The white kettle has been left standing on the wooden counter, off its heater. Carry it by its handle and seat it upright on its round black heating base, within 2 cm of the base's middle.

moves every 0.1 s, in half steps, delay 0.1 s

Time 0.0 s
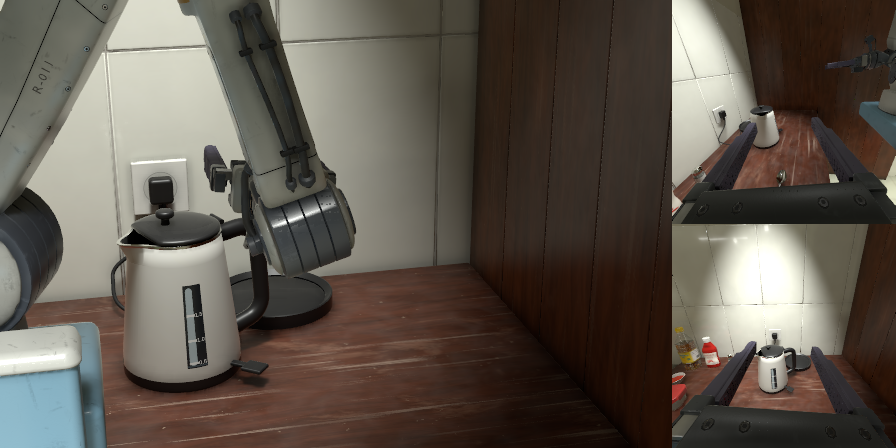C520 R482581515479507598597511520080e466509455 L369596521591507540540499408080e317519483

hold
R498502506499494498500
R493506517496482493500
R488512530493468486500
R482518545491452479497
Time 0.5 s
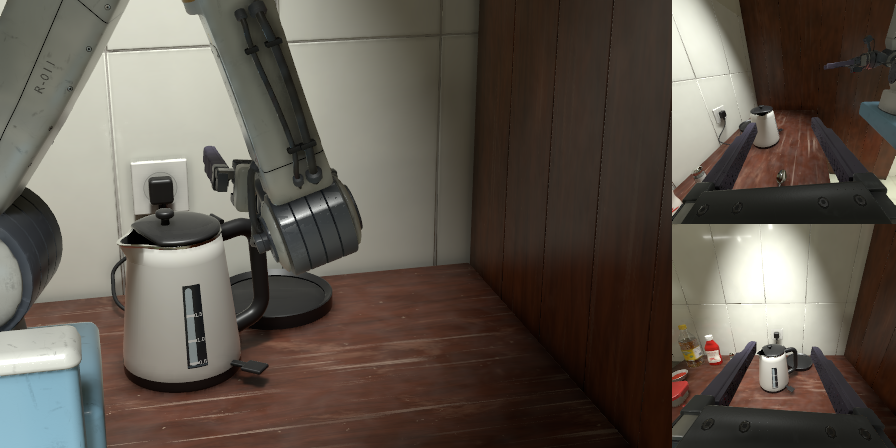C520 R481581517473509596596508527080e467509457 L369596520591507540540499408080e317519483

R479524556489440472500
R476528566487432465497
R474532572486426461500
R475534578485424457500
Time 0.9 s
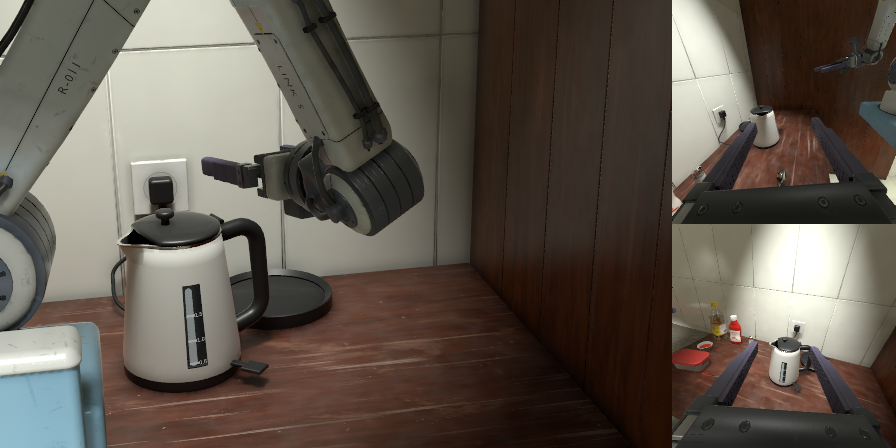C520 R478585526445522581582497557075e471512466 L369596520591507540540499408080e317519483

R476536583486424453500
R479538586488426451497
R480540590489428449500
R483542595489428447500
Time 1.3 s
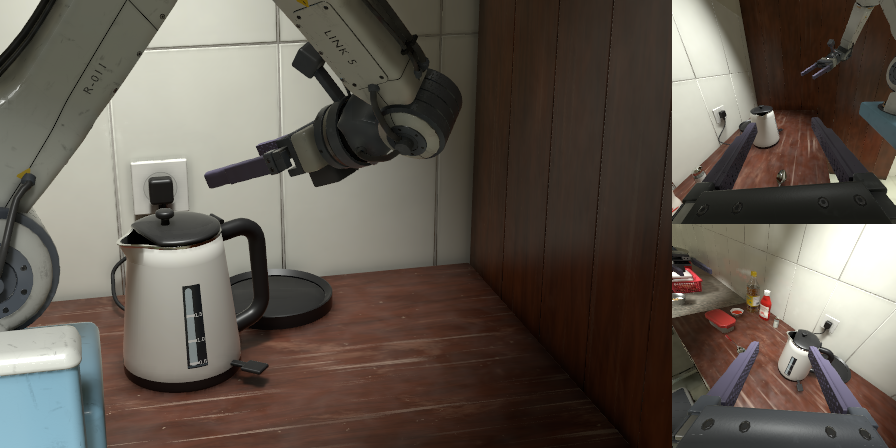C520 R474591539426543552551485585072e472516480 L369596520591507540540499408080e317519483

R485544602492430444500
R487544608493432440496
R490546615496436437500
R490548624497438435497
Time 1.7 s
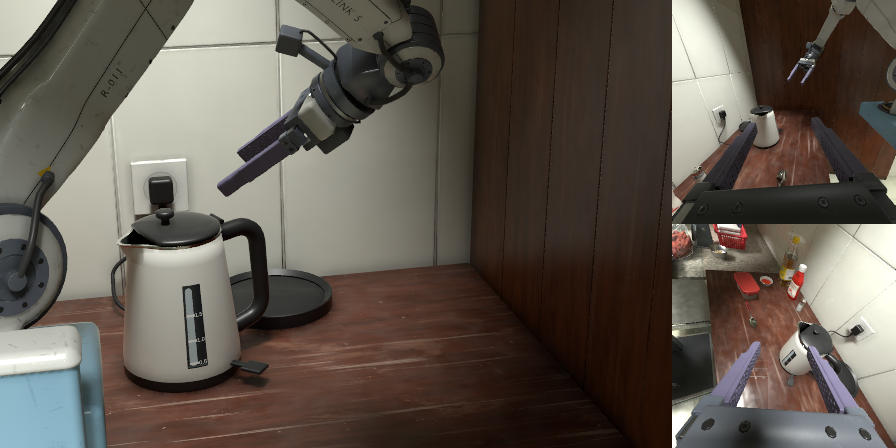C520 R472598555429567522511480597068e470522495 L369596520591507540540499408080e317519483

R491550634500440432500
R492554645502444430500
R492558653507448427500
R492564659510452426496
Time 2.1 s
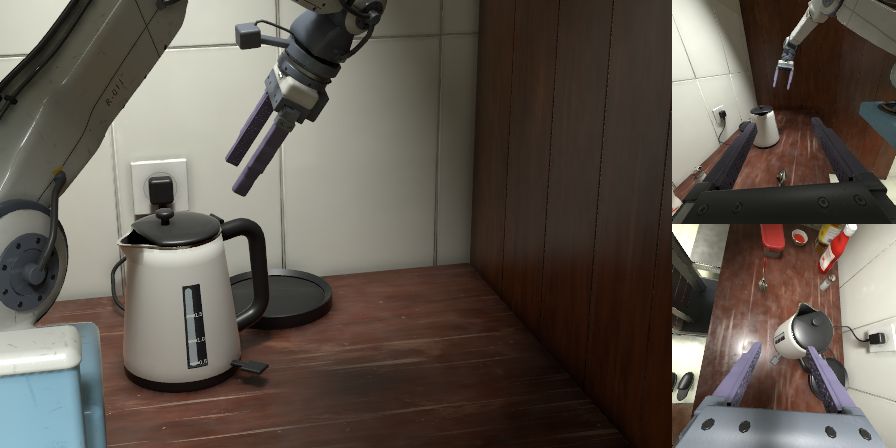C520 R471606576454589503473483595065e464532513 L369596521591507540540499408080e317519483

R491570655511456428500
R489576642509462434500
R489576611506470446500
R488574575501478457500
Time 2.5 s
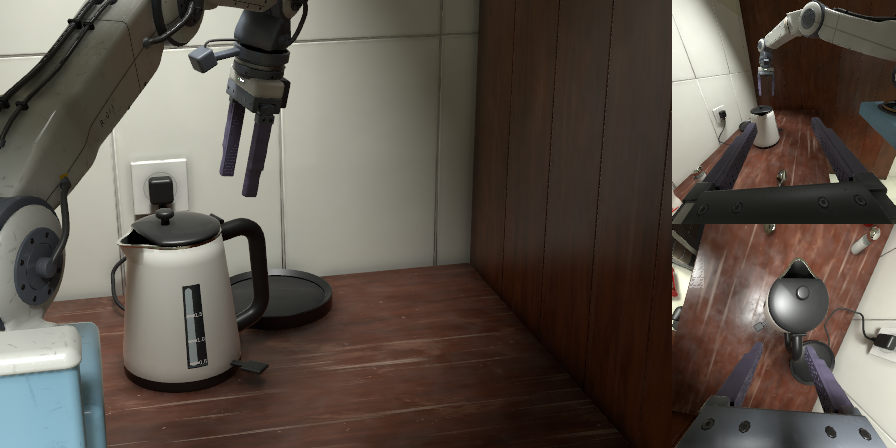C520 R469617598487599501449493586061e455547528 L369596521591507540540499408080e317519483

R493558542500486471500
hold
hold
R499506502499500498500
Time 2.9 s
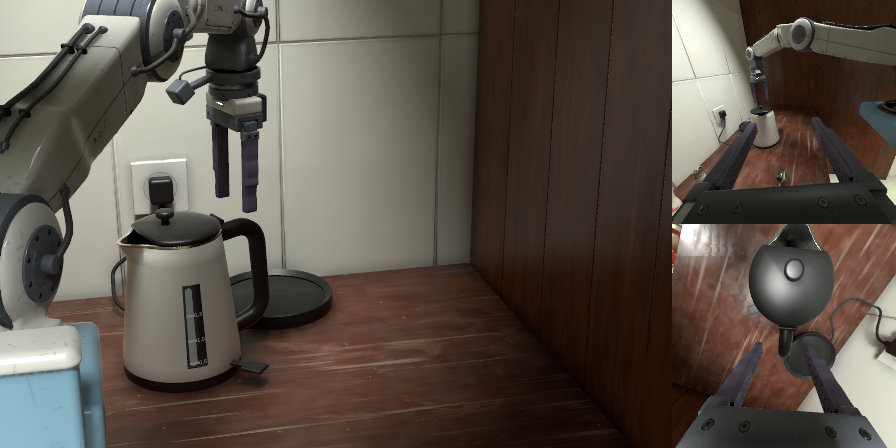C520 R468624603499600500443500582061e451554532 L369596520591507540540499408080e317519483

hold
hold
hold
R500502500
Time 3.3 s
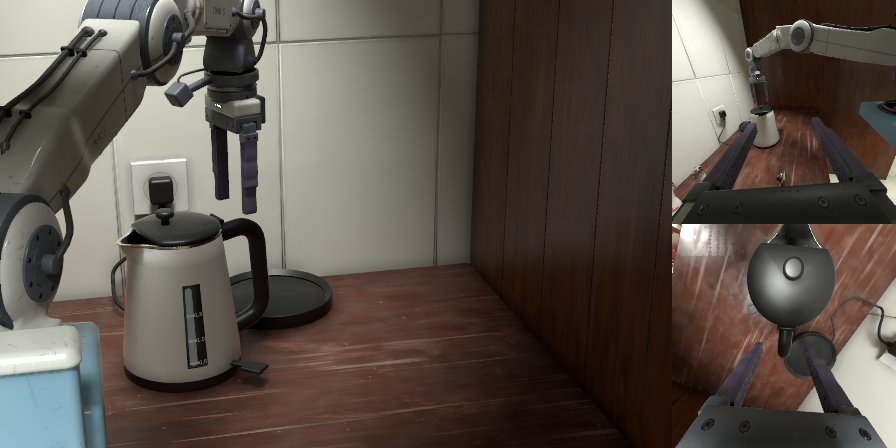C520 R468624603499600499443500582061e450555533 L369596520591507540540499408080e317519483

R500520500
R501540498
R499566498
R499584498
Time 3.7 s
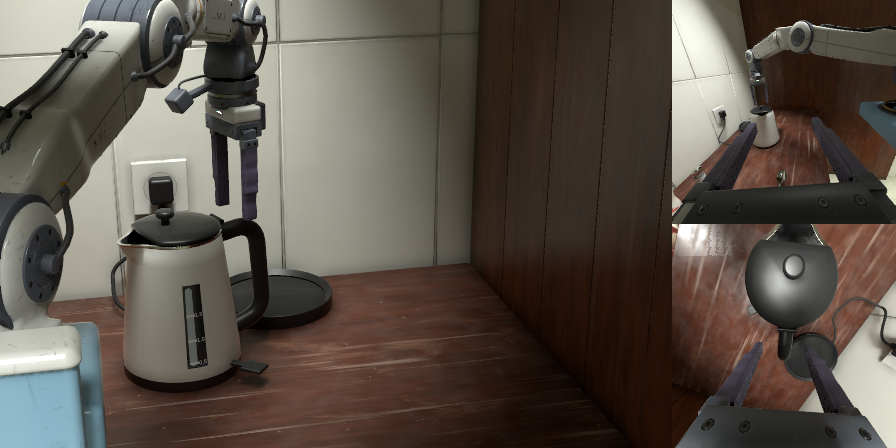C520 R468629603499600499443500582061e450556533 L369596521591507540540499408080e317519483

R498594499499500502500
R498592499
R500580500
R501566498
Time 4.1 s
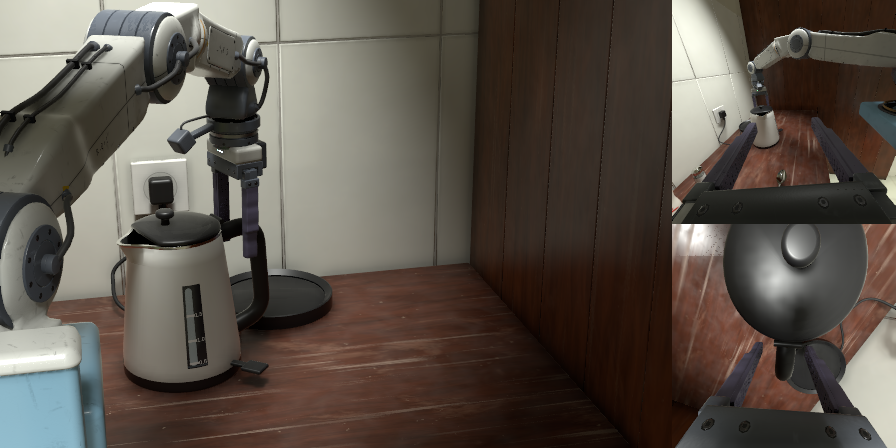C520 R468641603499600499443500582061e451560534 L369596521591507540540499408080e317519483

R501556498
R500546500
R500534500
hold
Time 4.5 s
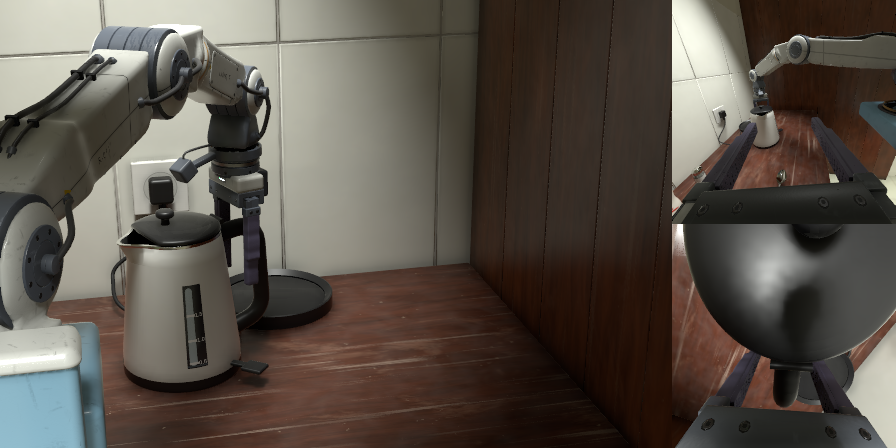C520 R468650603498600499443500583061e451565535 L369596521591507540540499408080e317519483

hold
R500502500500500500460
R498500499500500500460
R498500499500500500460
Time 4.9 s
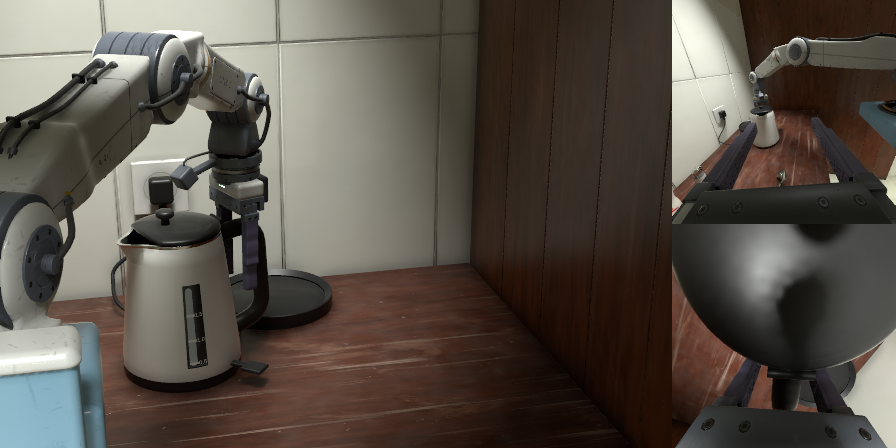C520 R468651603498600499444500583023e451566536 L369596521591507540540499408080e317519483

R499500498500500500476
hold
R492492492499500502500
R481484487497500505500
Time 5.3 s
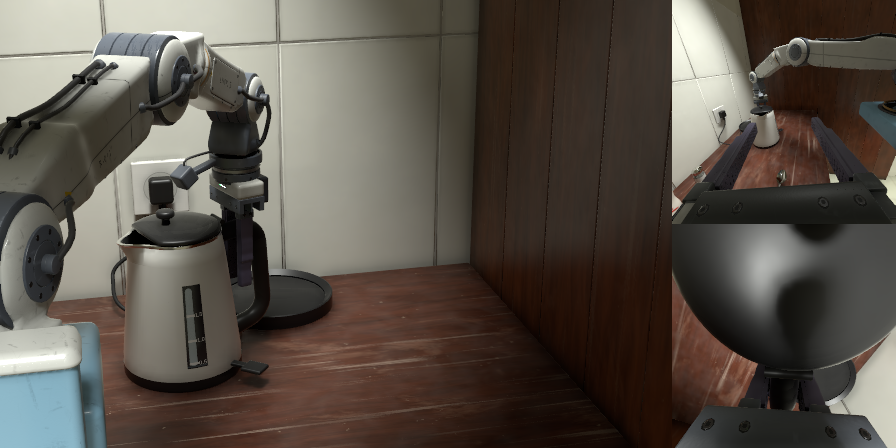C520 R468651603498600499444500583024e451566536 L369596521591507540540499408080e317519483

R467472477493498511500
R458460472490498514500
R460446464489500518500
R470440459486500521500
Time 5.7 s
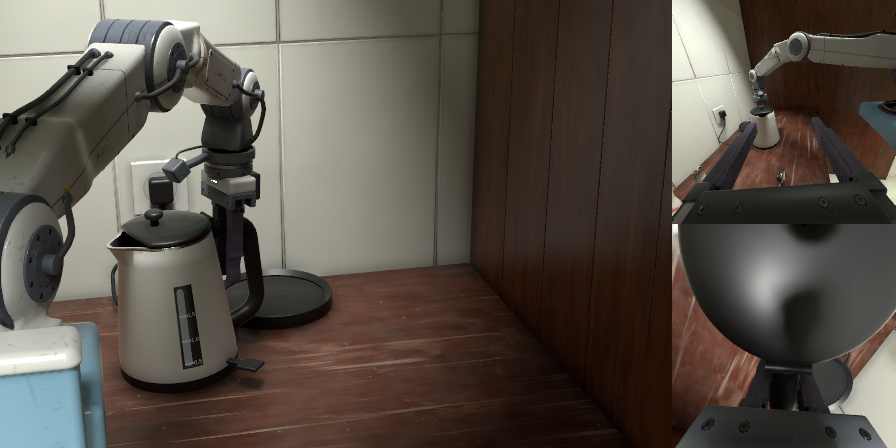C520 R463648599493600495443500582024e450561535 L369596521591507540540499408080e317519483

R487436455485500525500
R500434454483500526500
R507440460483500524500
R508444469487500519500
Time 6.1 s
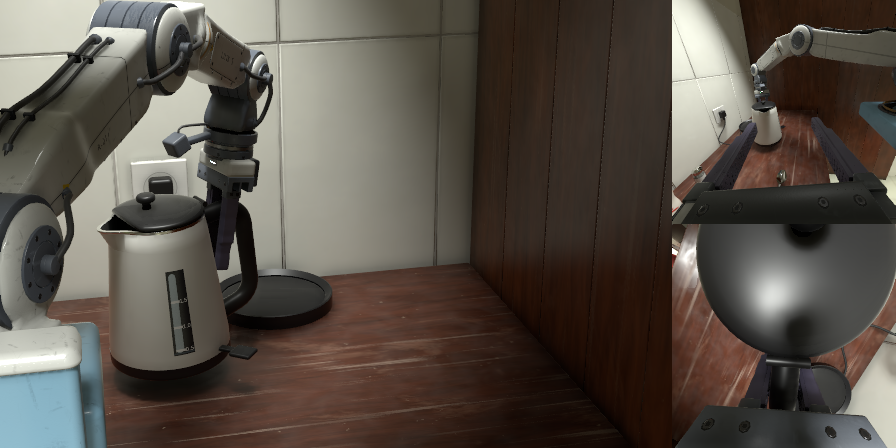C520 R462640593482598488443500582024e453557533 L369596521591507540540499408080e317519483

R506458479
hold
hold
R499488496496500507500
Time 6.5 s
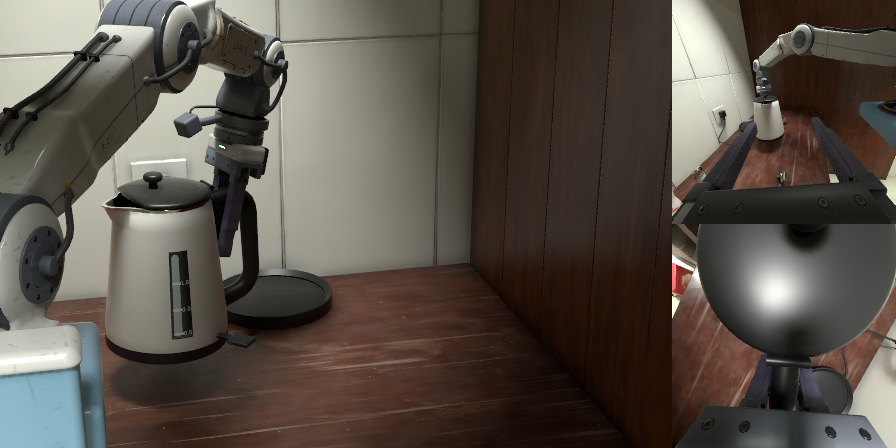C520 R463636590479597485443500582024e454556532 L369596521591507540540499408080e317519483

R499490496495500509500
hold
hold
R499492496496500507500
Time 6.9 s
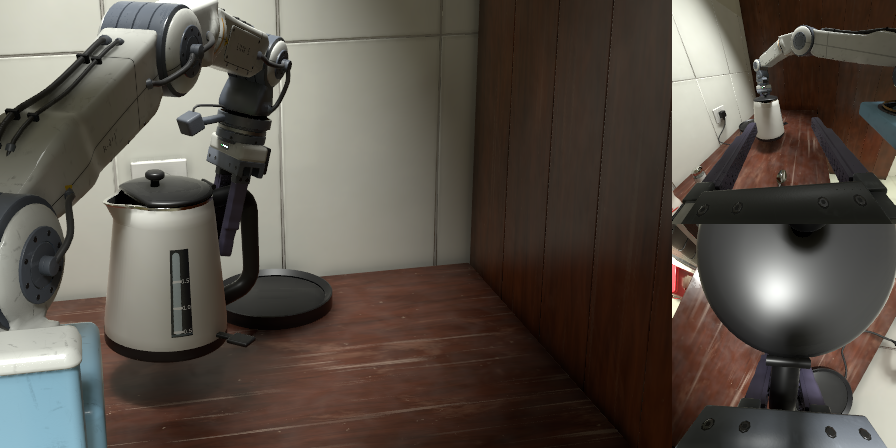C520 R463635591478596485443500582024e455557532 L369596521591507540540499408080e317519483

hold
hold
hold
R504492499497510505500
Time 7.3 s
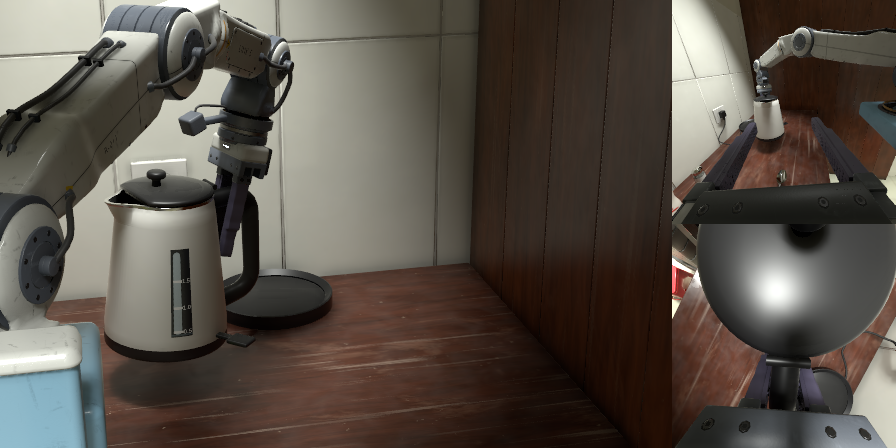C520 R463636591477596484443500582024e455558532 L369596521591507540540499408080e317519483

R514490502495522505500
R525490507495536503500
R533490509495546503500
R538490512498554501500
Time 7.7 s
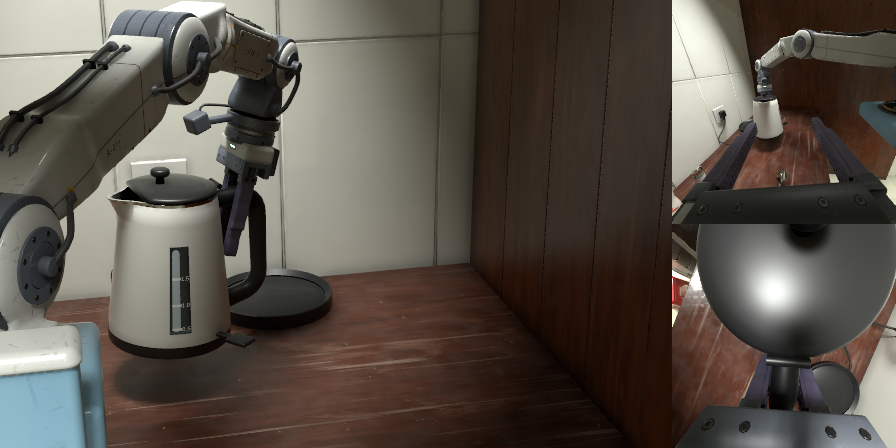C520 R466636592475596487456501590024e457560532 L369596521591507540540499408080e317519483

R542490513497562503500
R541492515498568501500
R539490517498570501500
R533490517498572501500
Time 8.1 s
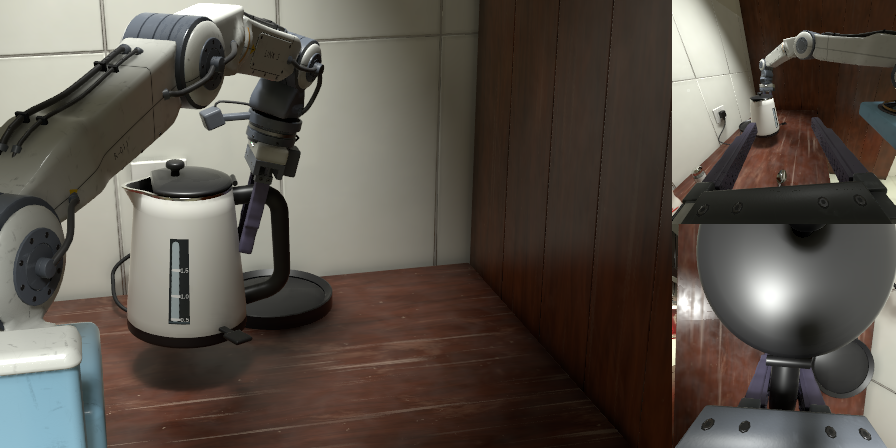C520 R472636595474597496489501599024e461560531 L369596521591507540540499408080e317519483

R528488518497572503500
R526488519497572503500
R523488521497572503500
R516490525498572501500
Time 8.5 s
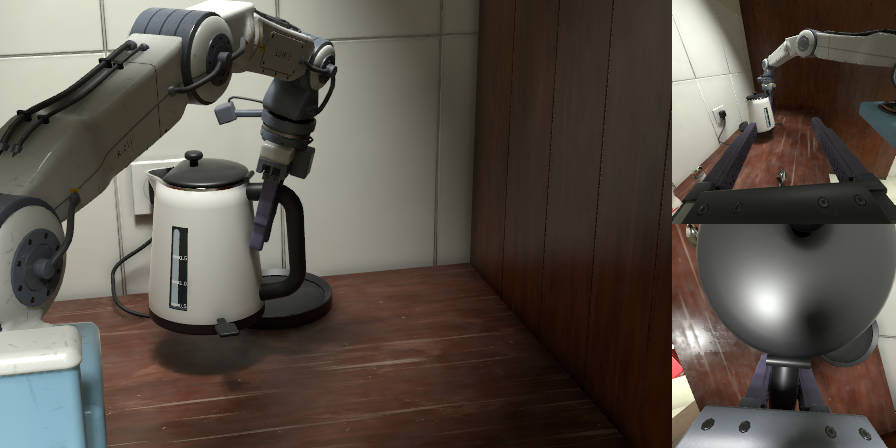C520 R477635598476597504528503596024e463558529 L369596521591507540540499408080e317519483

R512490526499572502500
R509490529499572502500
R506490533501572504500
R505490536501572504500
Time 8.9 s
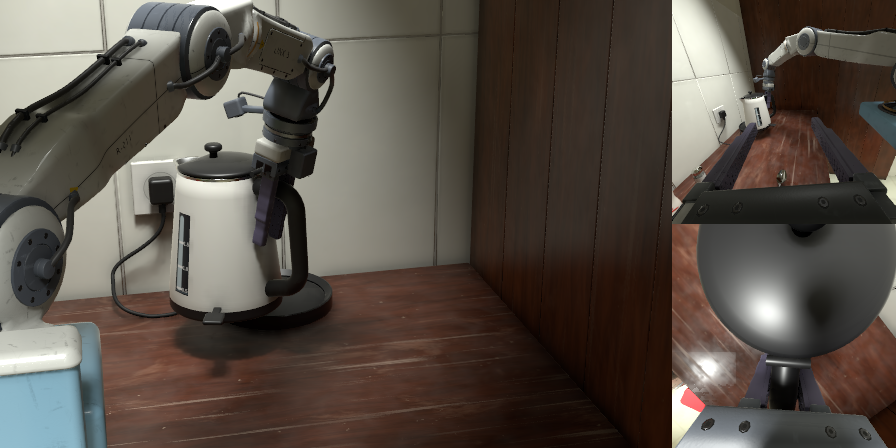C520 R479636602481598511562503578024e462557529 L369596521591507540540499408080e317519483

R502490540501572504500
R499490543503572503500
R496490547503572503500
R495490550503572503500
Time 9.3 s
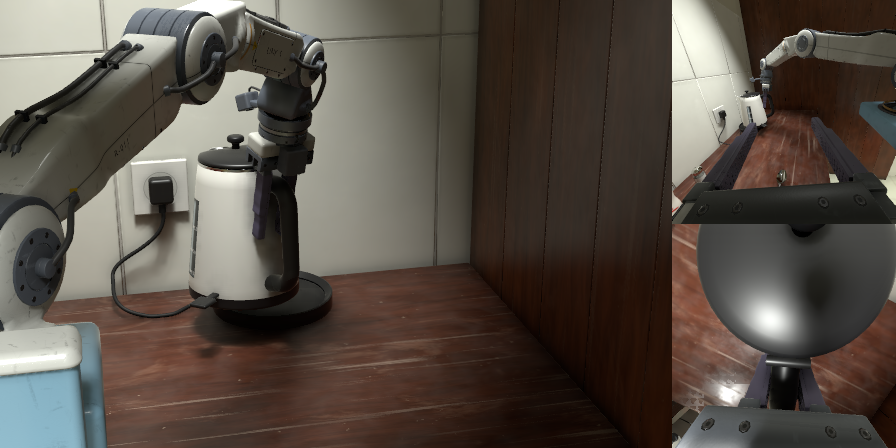C520 R479636608487598516587504549024e460559531 L369596521591507540540499408080e317519483

R493492556503570503500
R491498558506568502500
R491504556506562500500
R492516545508548500500
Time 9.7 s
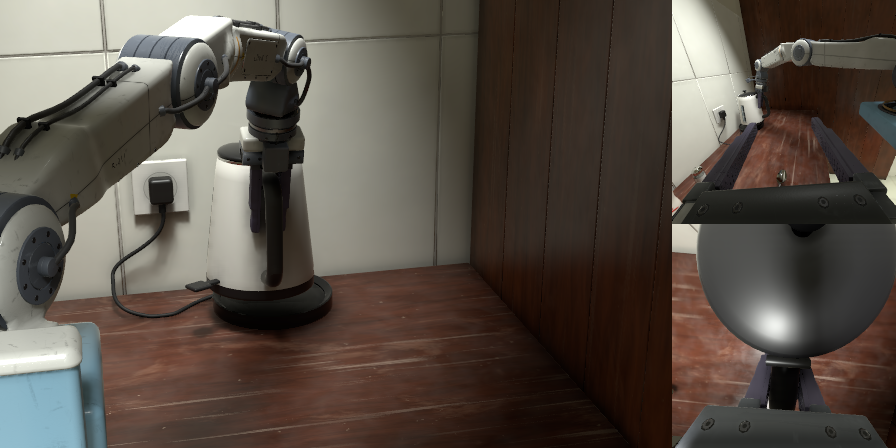C520 R477637615494598518599503513024e457569535 L369596521591507540540499408080e317519483

R496528532508532502500
R498534522
R500532515
R501528513
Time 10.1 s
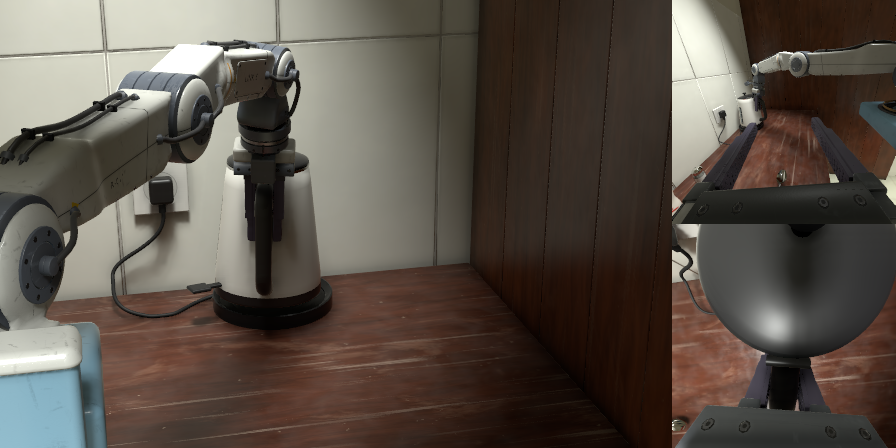C520 R476643618496598519600504500024e456577536 L369596521591507540540499408080e317519483

R504522509509500498500
R504514509
R504514509507500498500
hold
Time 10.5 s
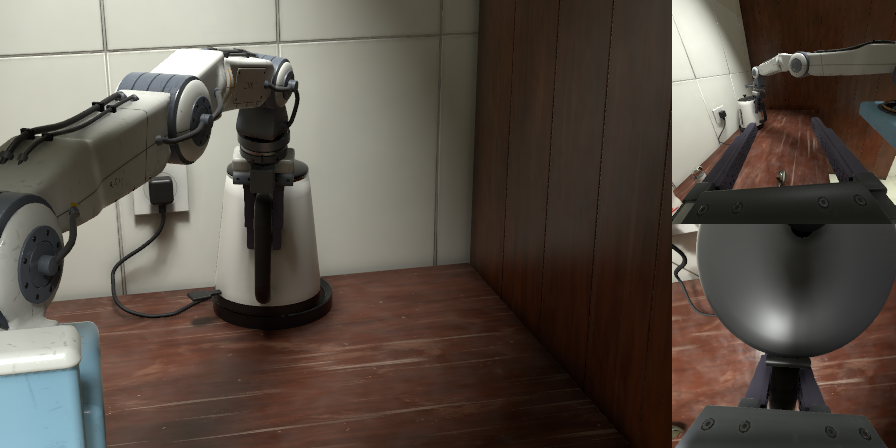C520 R476645618496598520600504500024e456576536 L369596520591507540540499408080e317519483

hold
hold
R504504509
R504494509507500498500
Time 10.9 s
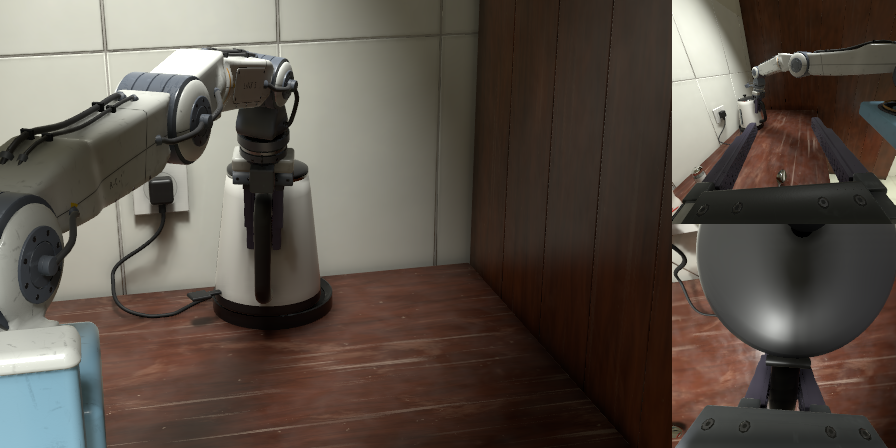C520 R476645618497598520600504499024e456576536 L369596520591507540540499408080e317519483

R505486512509500498500
R506480516
hold
hold
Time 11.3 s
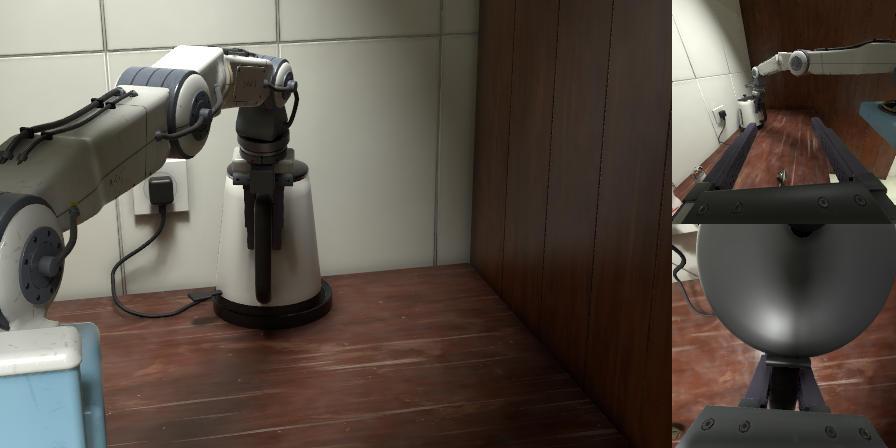C520 R477645619497598521600503499024e456576536 L369596521591507540540499408080e317519483

R501480511511498499500
hold
R504486509511500497500
hold
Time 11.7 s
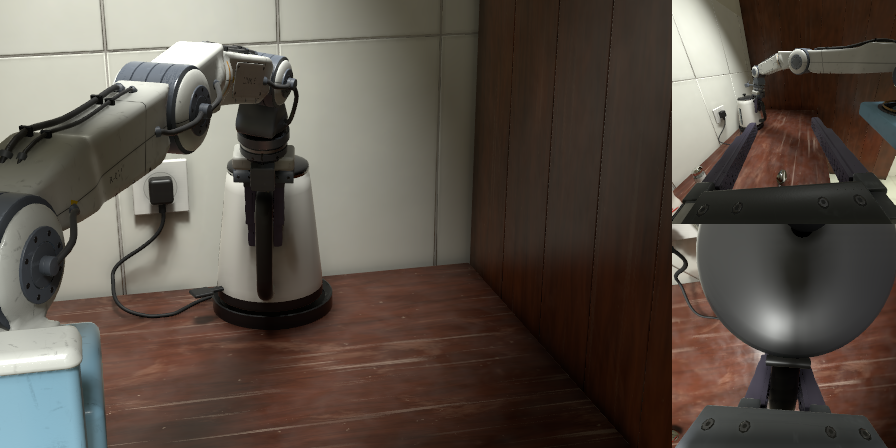C520 R477644620498597523600502500024e456572536 L369596521591507540540499408080e317519483

R502488507
hold
hold
hold
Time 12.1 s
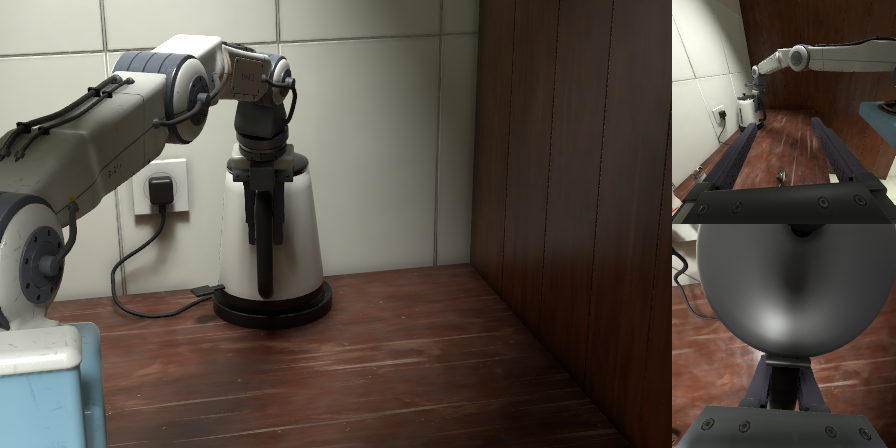C520 R477643620499597524600501500024e456571535 L369596521591507540540499408080e317519483

R501492511
R503496513
R502502515
R503508511
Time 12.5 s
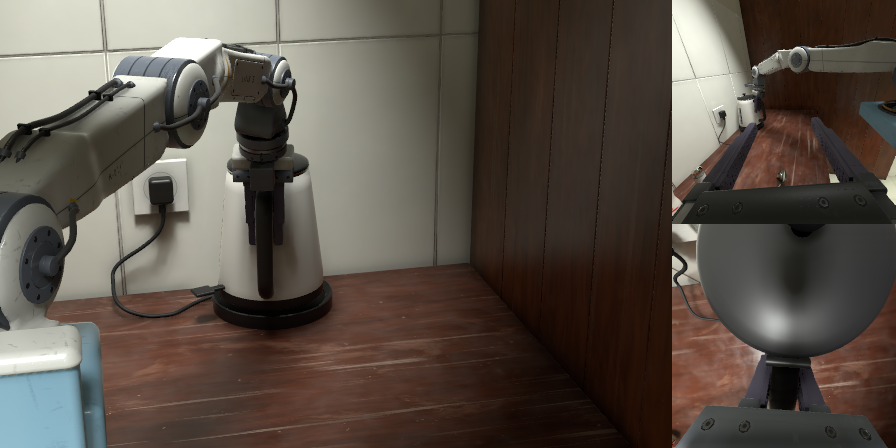C520 R477644620499597523600501500024e456573536 L369596521591507540540499408080e317519483

R502508509508500500500
R501508504
R501502504
hold
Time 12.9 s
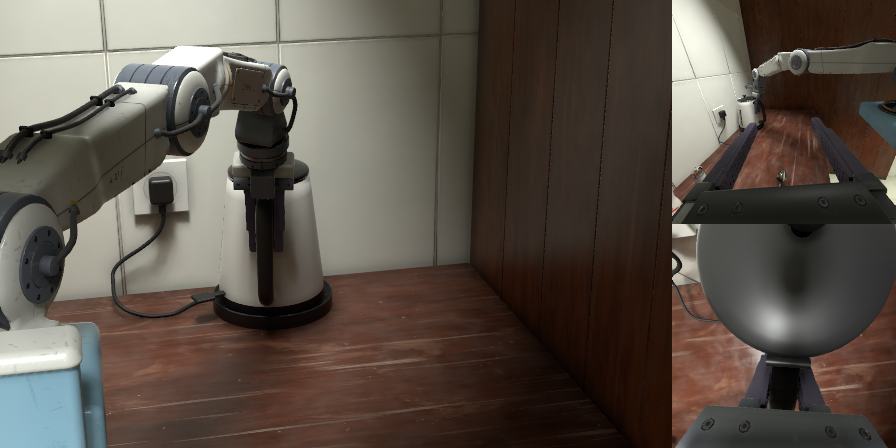C520 R477647621499597525600501500024e456573536 L369596521591507540540499408080e317519483

hold
hold
R503496505504500499500
hold
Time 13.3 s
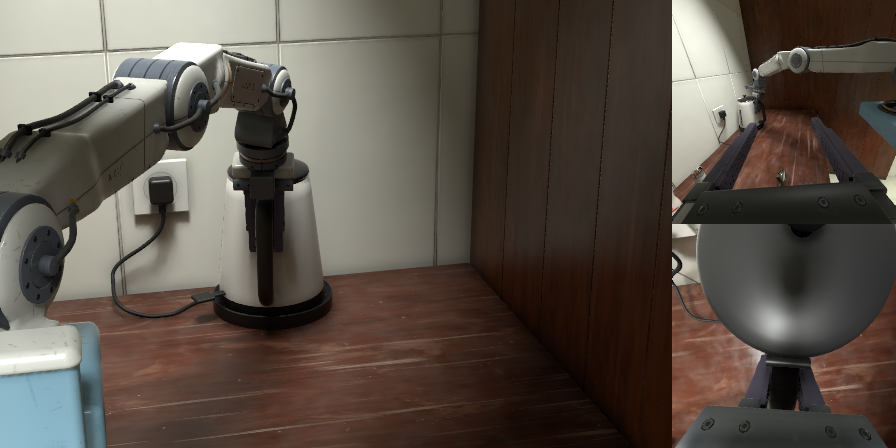C520 R477647621499597525600501500024e456572536 L369596521591507540540499408080e317519483

hold
hold
R503504505500500500536
hold
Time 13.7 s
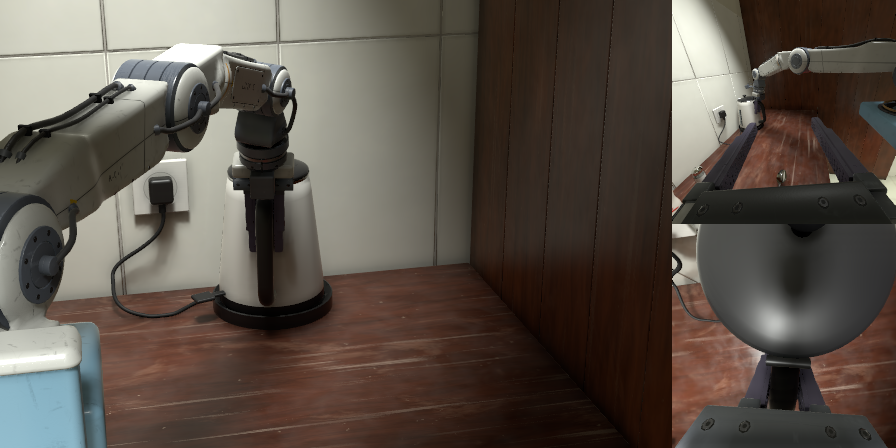C520 R477647621499597524600501500026e456574536 L369596521591507540540499408080e317519483

hold
hold
hold
R499492496
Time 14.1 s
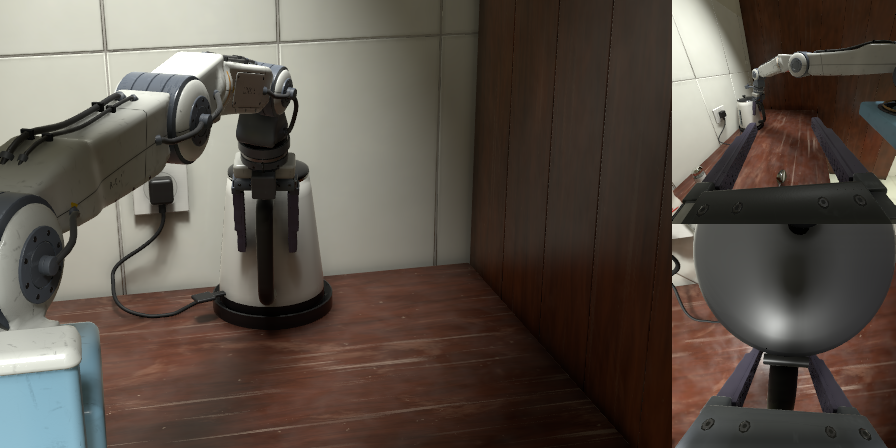C520 R477647621499597525600501500060e456576536 L369596520591507540540499408080e317519483

R499480489
R500454477
R501432465
R500410454
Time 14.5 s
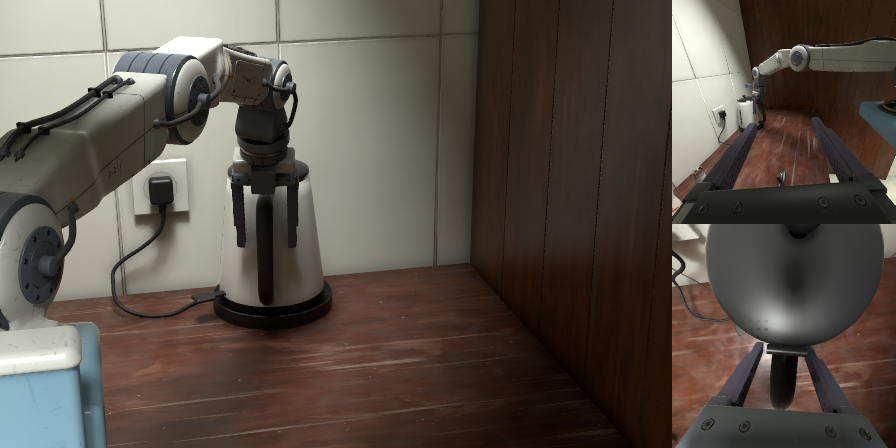C520 R477642619499597525600501500060e456566534 L369596521591507540540499408080e317519483

R500396446
R499388442498500499500
R500386440
R499390442
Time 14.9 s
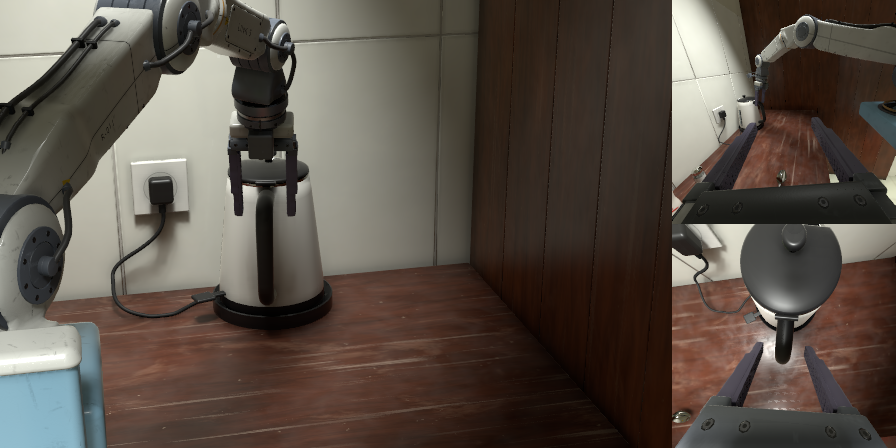C520 R477626611499597525600501500060e455547527 L369596521591507540540499408080e317519483

R500400446
R501416457
R501434467
R500458477
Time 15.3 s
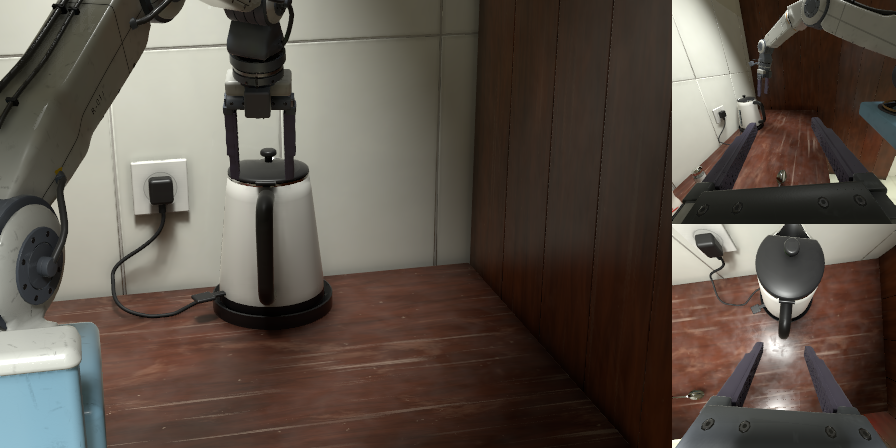C520 R477613604499597525600501500060e454537522 L369596520591507540540499408080e317519483

hold
hold
hold
hold
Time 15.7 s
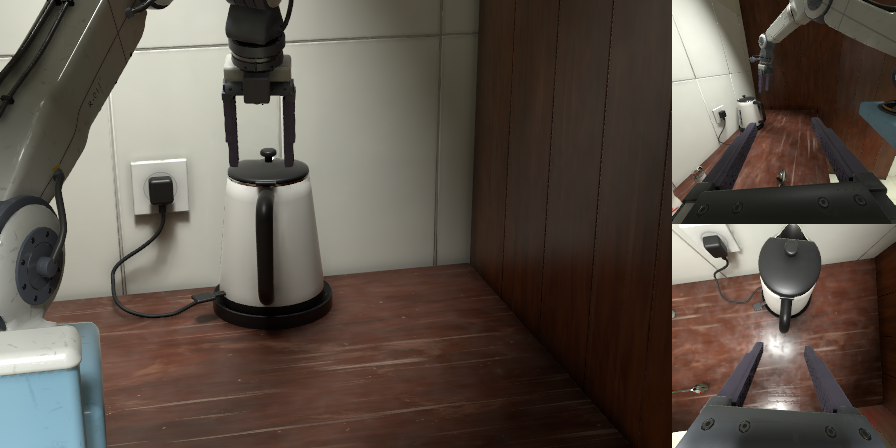C520 R477609602499597524600501500060e453533519 L369596521591507540540499408080e317519483

hold
hold
hold
hold
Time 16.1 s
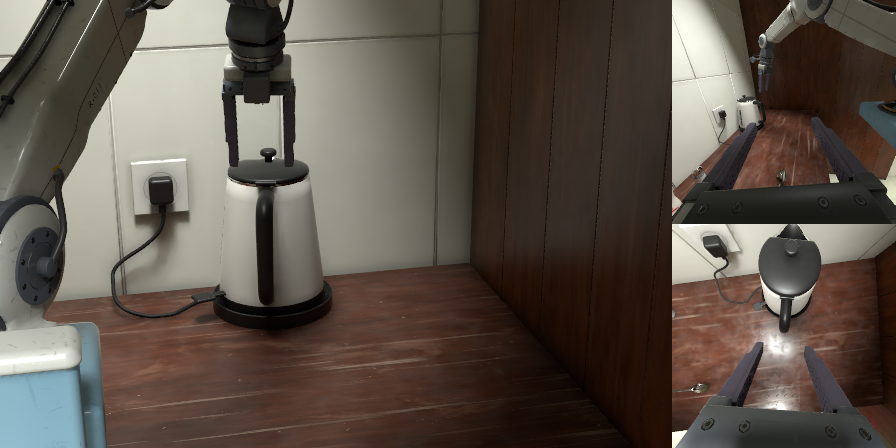C520 R477609602499597524600501500060e453533519 L369596521591507540540499408080e317519483

hold
hold
hold
hold
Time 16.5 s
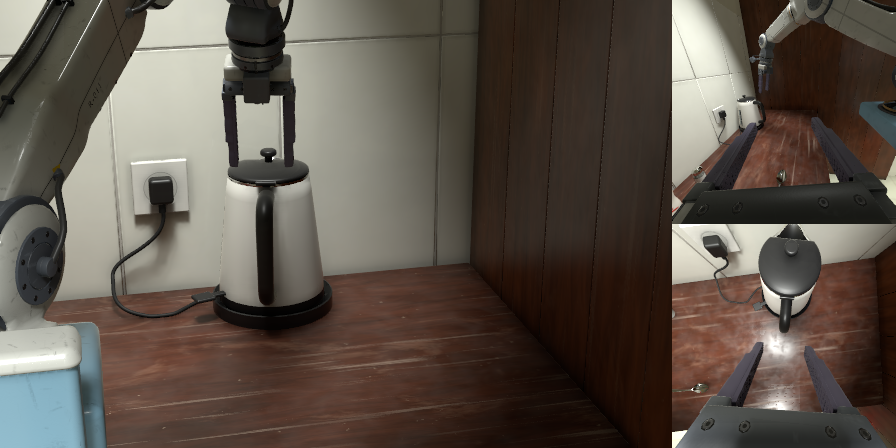C520 R477609602499597524600501500060e453533519 L369596521591507540540499408080e317519483

done
